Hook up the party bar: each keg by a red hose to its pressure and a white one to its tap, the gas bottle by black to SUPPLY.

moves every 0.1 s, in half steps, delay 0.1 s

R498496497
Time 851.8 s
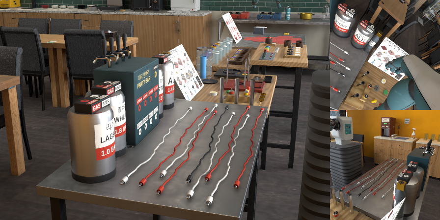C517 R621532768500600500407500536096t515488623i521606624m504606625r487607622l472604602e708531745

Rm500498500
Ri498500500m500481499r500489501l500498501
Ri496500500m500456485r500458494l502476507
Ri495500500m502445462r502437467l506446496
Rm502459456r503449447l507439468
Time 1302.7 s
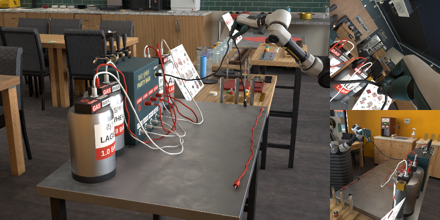C517 R571559705458571557432434532000t515539626i516556627m506545563r490543556l478542551e667595674

hold
hold
hold
hold
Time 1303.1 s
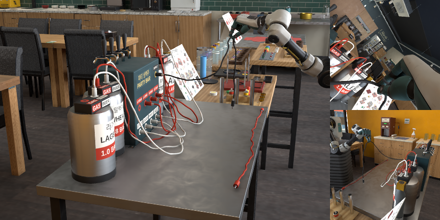C517 R571559705458571557432434532000t515539626i516556627m506545563r490543556l478542551e667595674

hold
hold
hold
hold
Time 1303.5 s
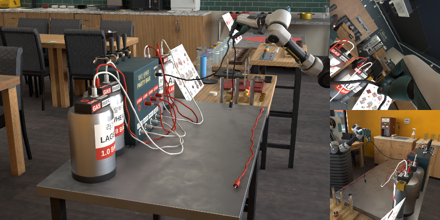C517 R571559705458571557432434532000t515539626i516556627m506545563r490543556l478542551e667595674

hold
hold
hold
hold
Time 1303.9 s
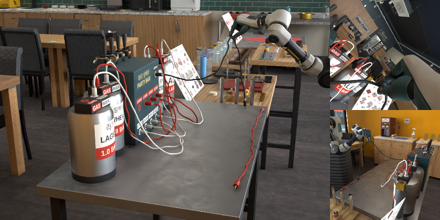C517 R571559705458571557432434532000t515539626i516556627m506545563r490543556l478542551e667595674

hold
hold
hold
hold
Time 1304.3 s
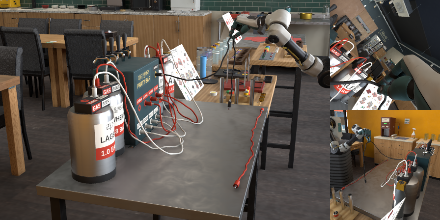C517 R571559705458571557432434532000t515539626i516556627m506545563r490543556l478542551e667595674

hold
hold
hold
hold
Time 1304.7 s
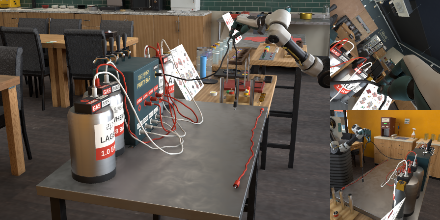C517 R571559705458571557432434532000t515539626i516556627m506545563r490543556l478542551e667595674

hold
hold
hold
hold
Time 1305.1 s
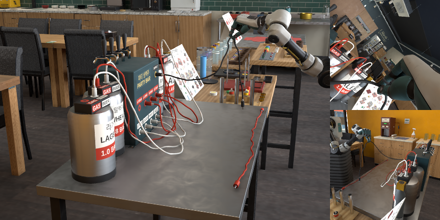C517 R571559705458571557432434532000t515539626i516556627m506545563r490543556l478542551e667595674

hold
hold
hold
hold
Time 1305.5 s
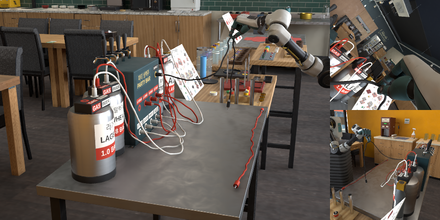C517 R571559705458571557432434532000t515539626i516556627m506545563r490543556l478542551e667595674

hold
hold
hold
hold
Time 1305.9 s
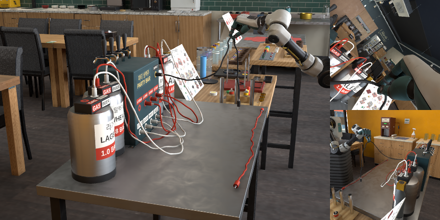C517 R571559705458571557432434532000t515539626i516556627m506545563r490543556l478542551e667595674

hold
hold
hold
hold
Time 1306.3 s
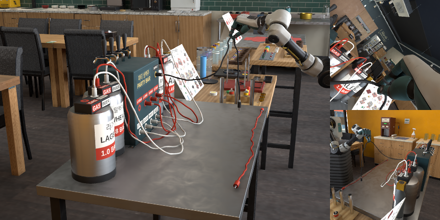C517 R571559705458571557432434532000t515539626i516556627m506545563r490543556l478542551e667595674

hold
hold
hold
hold
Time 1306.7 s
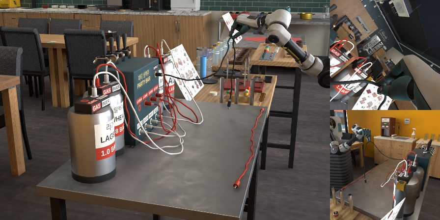C517 R571559705458571557432434532000t515539626i516556627m506545563r490543556l478542551e667595674

R498504497499498498500
R492512496497496495500
R489516495496494493500
R488518493496494493500
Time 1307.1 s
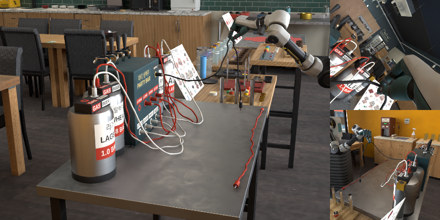C517 R570562704459573554429437531000t515539626i516556627m506545563r490543556l478542551e667595674

R487522495496494493500
R486524493493494493500
R482530491492494491500
R478536488491494490500
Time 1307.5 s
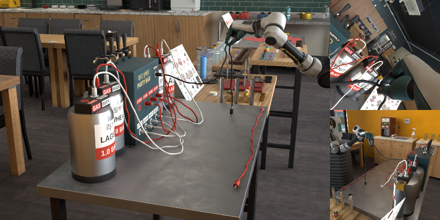C517 R566569703461578549424443531000t515540626i516556627m506545563r490543556l478542551e666595673

R473548482489494488500
R471558478487496485500
R471566471483498485500
R474564469481498486500
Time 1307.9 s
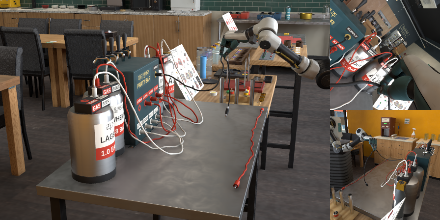C517 R560582698468586539418454534000t515540626i516556627m506545563r490543556l478542551e662595667

R478566464482498488500
R482564462481498489500
R484564458481498489500
R485564457482498491500
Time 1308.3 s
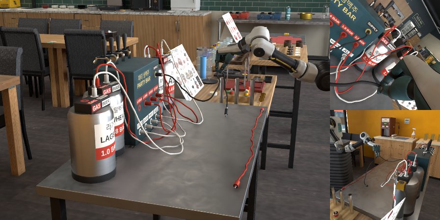C517 R555597690476594526414467538000t515540626i516556627m506545563r490543556l478542551e659595660

R488564453484498491500
R488564453486498490500
R488562453490498492500
R488562450494498492500
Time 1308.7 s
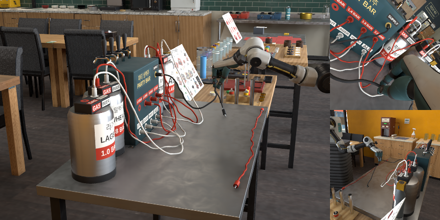C517 R552612680483597516411478540000t515540626i516556627m506545563r490543556l478542551e658596653

R490562449496496491500
R487562448497496492500
R485560450498498494500
R483560446500498493500
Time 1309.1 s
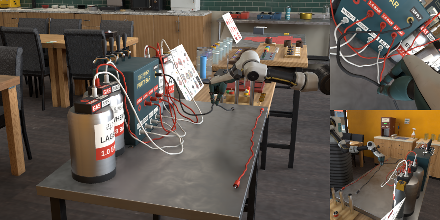C517 R549627669489598513409484538000t515540626i516556627m506545563r490543556l478542551e656595645

R483560446500496493500
R484560448502496492500
R484560448503498493500
R484556448504498495500
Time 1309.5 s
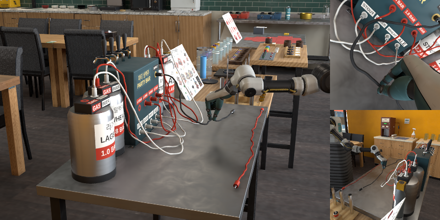C517 R545640658495599514407490536000t515540626i516556627m506545563r490543556l478542551e651590637

R487548456507498496500
R490534468505500497500
R498516482502500499500
R503502493
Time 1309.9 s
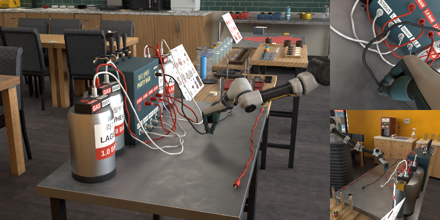C517 R543649651497598517407491535000t515540626i516556627m506545563r490543556l478542551e644582632

hold
hold
hold
hold
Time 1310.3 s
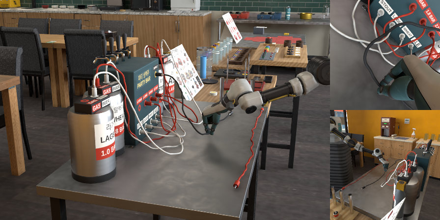C517 R543649651497599517407491535000t515540626i516556627m506545563r490543556l478542551e645583632

R504496499
R506494501
hold
hold
hold
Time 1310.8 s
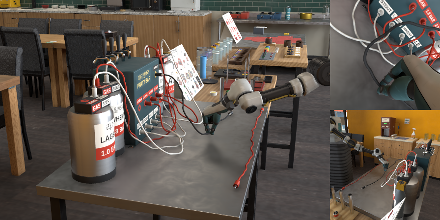C517 R543649651497599517407491535000t515540626i516556627m506545563r490543556l478542551e645583632

hold
R502506499
R503518498
R503518498
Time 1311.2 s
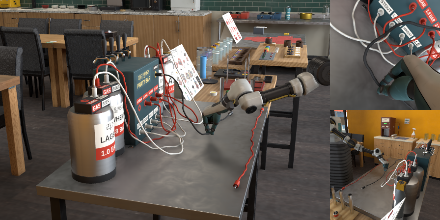C517 R543650651497599517407491535000t515540626i516556627m506545563r490543556l478542551e644582632

R503512498
R502502499t501514495i502487495m500499502r500499502l500499501
Rt500497499i500503499m500500506r500499503l500499503
Rt500485498i499514499m500499510r500498508l501497506
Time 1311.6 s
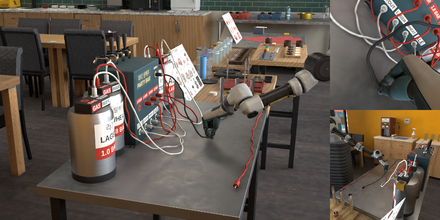C517 R543653651497599517407491535000t515539626i516556627m506544564r490543557l478541552e642579632

Rt500483498i499515499r500498507l501498507
Rt499485498i499513499l501499505
Rt500493500i500505500m500500502r500499503
Rt500498500i500501500r500500502
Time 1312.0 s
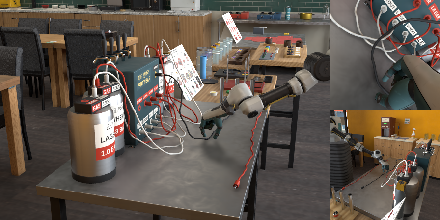C517 R543653651497599517407491535019t515523624i515571625m506544573r490540565l479539559e642579632

hold
R504490499t500501500
R504482499
R503468498
